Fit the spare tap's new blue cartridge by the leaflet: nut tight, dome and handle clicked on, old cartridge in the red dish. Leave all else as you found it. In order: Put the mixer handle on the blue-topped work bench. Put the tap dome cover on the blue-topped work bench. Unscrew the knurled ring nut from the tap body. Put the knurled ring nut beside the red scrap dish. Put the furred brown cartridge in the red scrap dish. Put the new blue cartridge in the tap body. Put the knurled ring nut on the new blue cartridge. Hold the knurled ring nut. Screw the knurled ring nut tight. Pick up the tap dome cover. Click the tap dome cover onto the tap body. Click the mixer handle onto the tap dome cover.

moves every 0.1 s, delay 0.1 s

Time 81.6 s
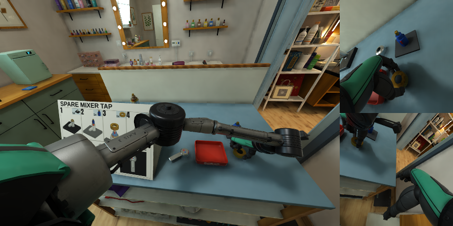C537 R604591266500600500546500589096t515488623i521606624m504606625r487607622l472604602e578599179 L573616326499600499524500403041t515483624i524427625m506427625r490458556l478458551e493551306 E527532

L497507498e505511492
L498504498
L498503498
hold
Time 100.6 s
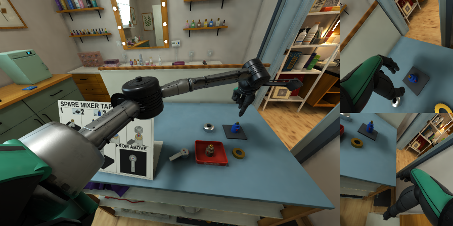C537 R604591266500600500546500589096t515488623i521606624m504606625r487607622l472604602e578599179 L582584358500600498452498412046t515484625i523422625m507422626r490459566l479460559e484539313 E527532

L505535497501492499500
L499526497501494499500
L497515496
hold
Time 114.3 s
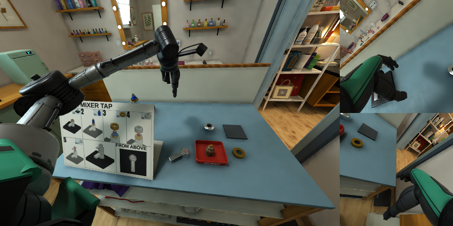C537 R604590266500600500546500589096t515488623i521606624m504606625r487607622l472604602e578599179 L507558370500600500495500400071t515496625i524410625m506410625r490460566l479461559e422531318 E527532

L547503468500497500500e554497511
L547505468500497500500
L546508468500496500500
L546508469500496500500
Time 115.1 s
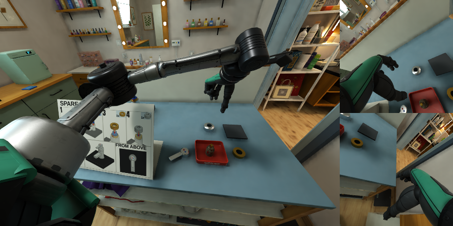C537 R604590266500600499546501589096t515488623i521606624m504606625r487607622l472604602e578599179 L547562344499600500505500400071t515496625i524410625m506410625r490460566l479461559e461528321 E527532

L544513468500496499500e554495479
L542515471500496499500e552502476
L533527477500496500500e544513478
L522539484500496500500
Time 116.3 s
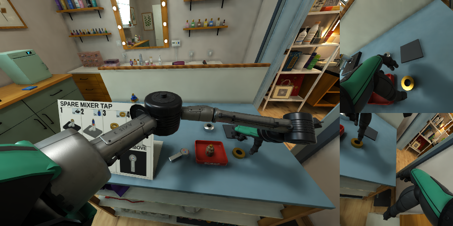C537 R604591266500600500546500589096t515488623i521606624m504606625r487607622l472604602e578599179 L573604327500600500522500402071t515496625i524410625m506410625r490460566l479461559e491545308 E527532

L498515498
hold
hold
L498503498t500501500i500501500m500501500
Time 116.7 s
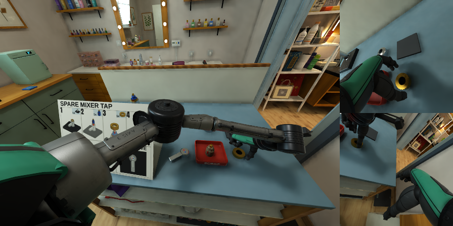C537 R604590266500600500546500589096t515488623i521606624m504606625r487607622l472604602e578599179 L573612327500600500524500403071t515496625i524410625m506410625r490460566l479461559e492549306 E527532

L498507497t500497500i500505500m500505500
L498510497
L498511498i500505500m500505500
L498509498t500497500i500505500m500505500e507512491
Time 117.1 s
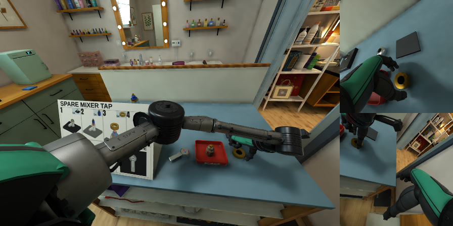C537 R604591266500600500546500589096t515488623i521606624m504606625r487607622l472604602e578599179 L573615327500600500524500403064t515494625i524415625m506415625r490460566l479461559e492551306 E527532

L498506498i500505500m500505500e506512491
L498504498t500497500i500505500m500505500e506510492
Lt499497500i500505500m500505500e507508492
L498502498t499497500i500505500m500505500
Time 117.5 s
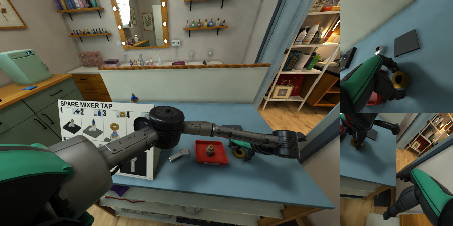C537 R604591266500600500546500589096t515488623i521606624m504606625r487607622l472604602e578599179 L573617327500600500524500403056t516492625i524420625m506420625r490460566l479461559e492554305 E527532

Lt500496500i500505500m500505500
Li500505500m500505500
Lt500496500i500505500m500505500
Lt500495500i500506500m500505500
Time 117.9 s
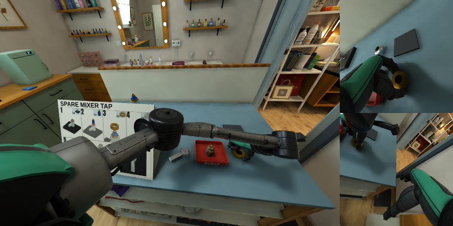C537 R604591266500600500546500589096t515488623i521606624m504606625r487607622l472604602e578599179 L573618327500600500524500403046t515487625i524426625m506426625r490460566l479461559e492555305 E527532

Lt500499500i499501500m500501500
Lt501491499i499504499m500503499r500500499
Lt501482497i499507498m500507497r500500497l500500497
Lt502476495i499511497m500510496
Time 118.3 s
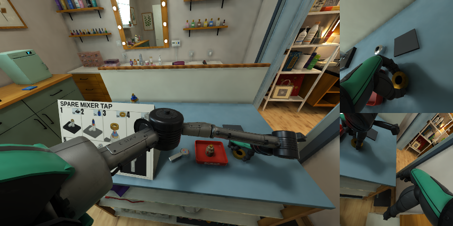C537 R604591266500600500546500589096t515488623i521606624m504606625r487607622l472604602e578599179 L573617327500600500524500403043t515486625i524428626m506429626r490460566l479461559e492555305 E527532

L499499498t501478496r500500497
L499492498t501477495i498513497m499512496r500500497l501499498
L498482498500499500500t501477496m499512497l501499498
L498470498500497500500r500500497l501499498e508486498
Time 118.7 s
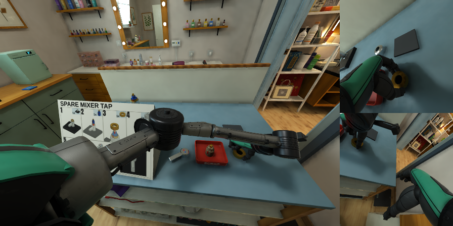C537 R604591266500600500546500589096t515488623i521606624m504606625r487607622l472604602e578599179 L573616327500600500524500403041t515485624i524428625m506429625r490460562l479460556e492555305 E527532

L498461498500497500500l500500498e509479499
L499456498500497500500r500499497l500500498e509478498
L498455498500496500500e509478496
L498456497500496500500r500499498l500499498e510475495
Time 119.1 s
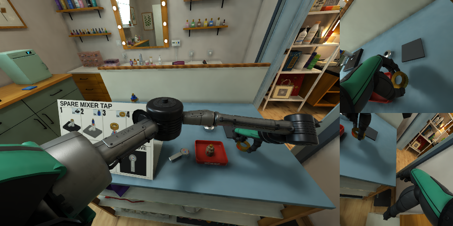C537 R604590266500600500546500589096t515488623i521606624m504606625r487607622l472604602e578599179 L573600327500600500528500404041t515485624i524429625m506430625r490460559l479459553e492547307 E527532

L497456498500496500500e508469495
L490458503500496500500e504467498
L481460509499495500500r500499499e494471503
L469472517499495500500e483477510
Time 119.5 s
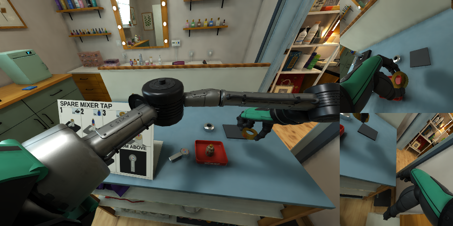C537 R604591266500600500546500589096t515488623i521606624m504606625r487607622l472604602e578599179 L571582328500600501534501406041t515485624i524429625m506430625r490459557l478459551e492533308 E527532

L459485523500495501500e474478513
L454494527500495501500r499498499e468483514
L453498528499495500500e466492514
L452502527499495500500e467495512
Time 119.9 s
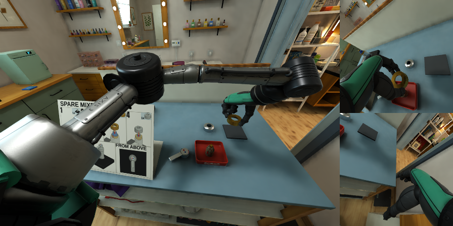C537 R604591266500600500546500589096t515488623i521606624m504606625r487607622l472604602e578599179 L554574339500600500541500409041t515485624i524429625m506430625r490457556l478458551e474521316 E527532

L452501527500495500500e468494509
L453499528500495501500
L453500528500495501500
L453501528500496501500
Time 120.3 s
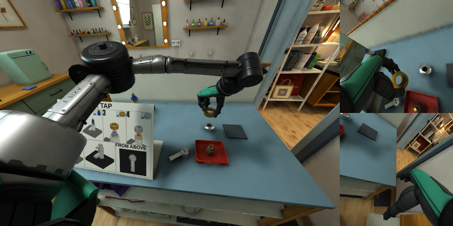C537 R604590266500600500546500589096t515488623i521606624m504606625r487607622l472604602e578599179 L537573350500600500547500412041t515485624i524429625m506430625r489457556l478458551e460517319 E527532

L452501527500496500500e474505504
L452501527500495500500e477506501
L453500527500495500500e480507501
L453501527500495501500e482507500
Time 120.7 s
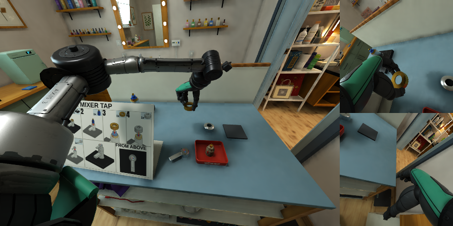C537 R604590266500600500546500589096t515488623i521606624m504606625r487607622l472604602e578599179 L517573363500600500553500415041t515485624i524429625m506430625r489457556l478458551e443518321 E527532

L453500527500495500500e485507499
L453500527500495500500e487507499
L452501527500495500500e490507499
L452500528500495500500
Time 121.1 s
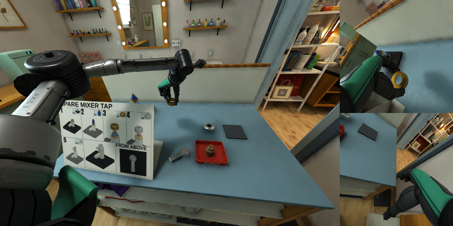C537 R604591266500600500546500589096t515488623i521606624m504606625r487607622l472604602e578599179 L497574376500600500558500419041t515485624i524429625m506430625r489457556l478458551e429520319 E527532

L453500527500495500500
L453500527500495501500
L453500527501495500500
L453500527501495500500
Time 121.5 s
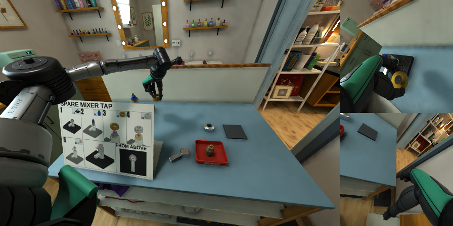C537 R604590266500600500546500589096t515488623i521606624m504606625r487607622l472604602e578599179 L477574389500600499564499423041t515485624i524429625m506430625r489457556l478458551e419523316 E527532

L452501526500495500500
L452501526500496500500
L453501526501496500500
L455500525501495500500e521501510
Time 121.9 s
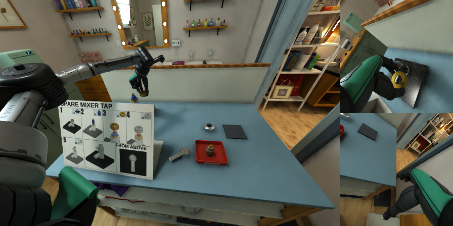C537 R604590266500600500546500589096t515488623i521606624m504606625r487607622l472604602e578599179 L458574401500600499569499428041t515485624i524429625m506430625r489457556l478458551e414526314 E527532

L458501522500495501500
L469504515
L482509507501499500500t500477496
L493506502501499500500
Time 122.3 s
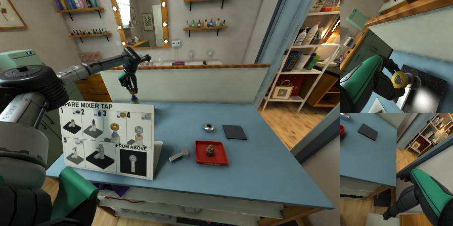C537 R604591266500600500546500589096t515488623i521606624m504606625r487607622l472604602e578599179 L441575412500600499573499432041t515485624i524429625m506430625r489457556l478458551e414526314 E527532

L498502498
hold
hold
hold
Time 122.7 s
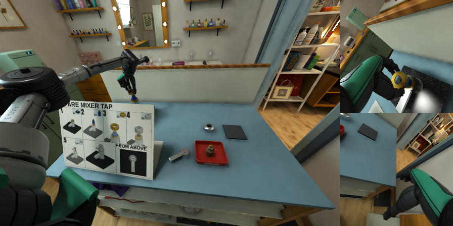C537 R604591266500600500546500589096t515488623i521606624m504606625r487607622l472604602e578599179 L439577413500600500574500433041t514485624i524429625m506430626r489457556l478458551e414527314 E527532

hold
L497501498
L496503499499500500500
L496507498t503476496m500512496
L498510497
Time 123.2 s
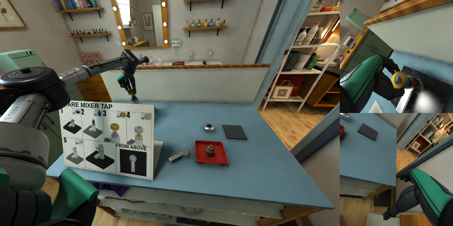C537 R604591266500600500546500589096t515488623i521606624m504606625r487607622l472604602e578599179 L438578414500600499574499433041t513485624i524429625m506430626r489457556l478458551e415528315 E527532

L498513496
L498514496
L498512496
L499509497
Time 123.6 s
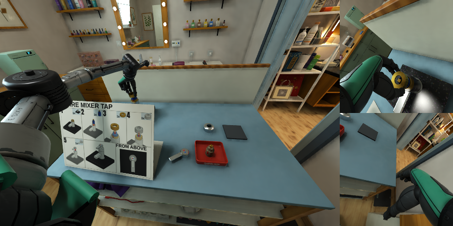C537 R604591266500600500546500589096t515488623i521606624m504606625r487607622l472604602e578599179 L438582414500600499574499433041t514486625i524429625m506430625r489457556l478458551e415529315 E527532

L499508497
L499508496
L499508496
L499507497500502500500
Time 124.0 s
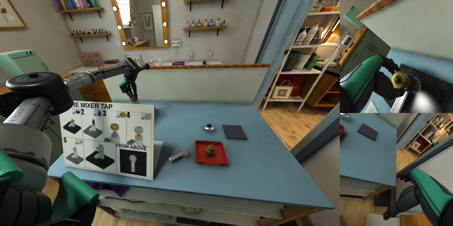C537 R604591266500600500546500589096t515488623i521606624m504606625r487607622l472604602e578599179 L438586414500600499574499433041t514486625i524429625m506430625r489457556l478458551e415531315 E527532

L499504497500511500500
L498502497500521500500
L498503498500526500500
L499502498500527500500e503504502
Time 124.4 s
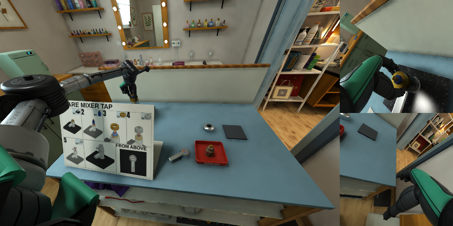C537 R604591266500600500546500589096t515488623i521606624m504606625r487607622l472604602e578599179 L438588414500600499563499422041t515486625i524429625m506430625r489457556l478458551e411532313 E527532

L499502498500527500500
L499502498500527500500t500476495i499511498
L499502498500527499500
L499502497500525499500
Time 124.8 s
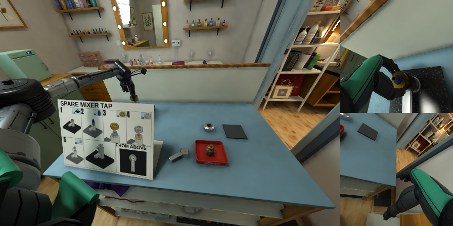C537 R604590266500600500546500589096t515488623i521606624m504606625r487607622l472604602e578599179 L439587414499600499523499403041t515486625i524429625m506430625r489457556l478458551e403533308 E527532

L499502497500516500500
hold
hold
hold
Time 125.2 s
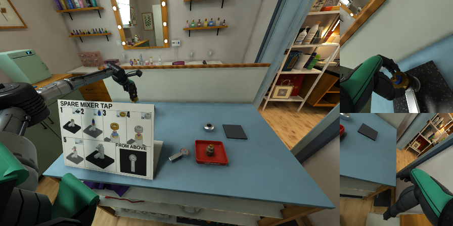C537 R604590266500600500546500589096t515488623i521606624m504606625r487607622l472604602e578599179 L439587414499600500504500400041t515486625i524429625m506430625r489457556l478458551e401533307 E527532

Lt500488498i499506499m500505498
Lt501500500i500501500m500501500
Lt500501500i500499500m500499500
Lt500501500i500498500m500498500
Lt500501500i500498500m500498500
Lt500502500i500497500m500497500
Lt500507500i500490500m500489500r500502504l500501502
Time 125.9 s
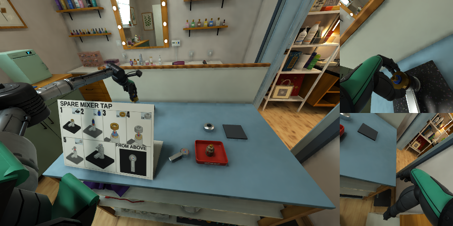C537 R604590266500600500546500589096t515488623i521606624m504606625r487607622l472604602e578599179 L439588414499600499505499400046t516489624i524427626m506428625r489457556l478458551e401533307 E527532

Li500488500m500487500r500501503l501502505
Lt499502500r500502507l500501504
Lt499498500r500500504
Lr500500503l500500502
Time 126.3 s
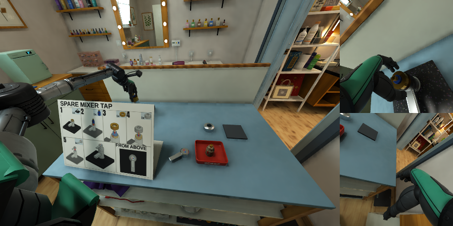C537 R604590266500600500546500589096t515488623i521606624m504606625r487607622l472604602e578599179 L439588414499600499505499400064t515494624i524415626m506416625r490458560l478460555e401534307 E527532

L499499497r500500502
L499499499r500500502
L499499503r500500502l501500502
L495500507500499499500
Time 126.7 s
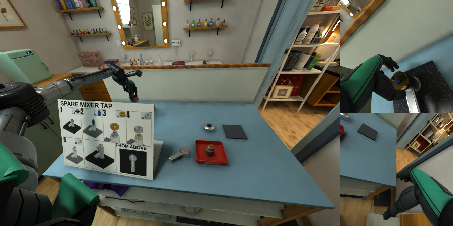C537 R604590266500600500546500589096t515488623i521606624m504606625r487607622l472604602e578599179 L439587415499600499505499400062t515492624i524414626m506414625r490459564l478460557e402533307 E527532

L487500510500497499500r500501501
L483501512501496500500t500496500l500501501e532500522
L485501513501496500500t500490500r500501501
L492499515501496500500t502488501
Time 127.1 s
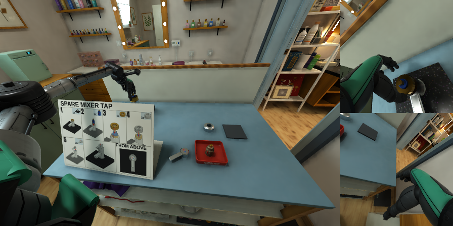C537 R604590266500600500546500589096t515488623i521606624m504606625r487607622l472604602e578599180 L435588419500600499508499400071t513501624i524414626m506414625r490459566l479460559e405533310 E527532

L499500515501496500500t504487501
L508500512500496500500t506488501
L516500506500496500500t507493500
L520500500501497500500t508497500
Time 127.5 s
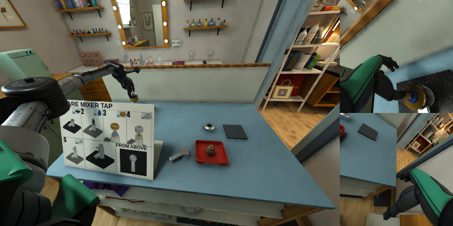C537 R604590266500600499546500589096t515488623i521606624m504606625r487607622l472604602e579599179 L433587426500600499513499401059t510489624i524414626m506414625r490460566l478461559e413533314 E527532

L520500494501496500500t509503500
L515500489500495501500t507508501
L509500484500494501500t505510501
L503501480500495500500t501512501
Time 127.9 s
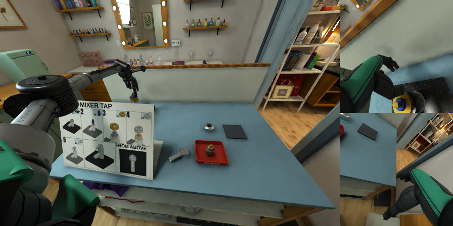C537 R604590266500600499546500589096t515488623i521606624m504606625r487607622l472604602e578599179 L440587427500600499519499402051t518481624i524414626m506414625r490460566l478461559e417532316 E527532

L498501477500496500500t498513500
L491501478500496500500t494513500
L485501480500495501500t492511499e505499502
L479501485500495501500t490507499
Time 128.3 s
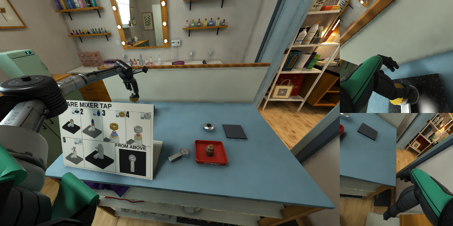C537 R604590266500600499546500589096t515488623i521606624m504606625r487607622l472604602e578599179 L441587421501600500525500403062t525492625i524414626m506414625r490460566l478461559e410532312 E527532

L477500492500496500500t489501500
L477501500499497500500t488495500
L479501506499496500500t489490500
L486501511500496500500t494487500
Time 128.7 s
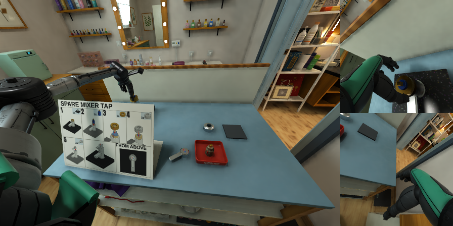C537 R604590266500600500546500589096t515488623i521606624m504606625r487607622l472604602e578599180 L433588419500600500532500405073t512503624i524414626m506414625r490460566l478461559e407532311 E527532

L493501513500496500500t500488500
L502500512500496501500t503490500
L511500508500497501500t506493501
L517501503500497500500t508497501
